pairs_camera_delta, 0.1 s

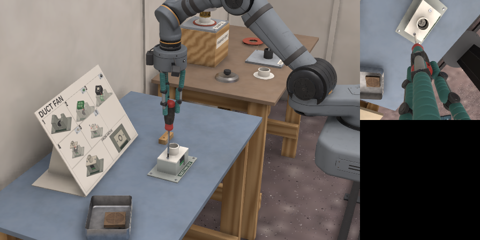R -32 -37 1688, -2 89 46, 59 -36 72, 31. Base. Camera 1792, 2 -89 -45

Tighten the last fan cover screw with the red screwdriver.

position x=+0 y=-2 z=+2 rotation rx=+0.5 ry=-25.9 rz=-13.1 grip=-31 | base forward=+0 left=+0 turn_left=+0.0
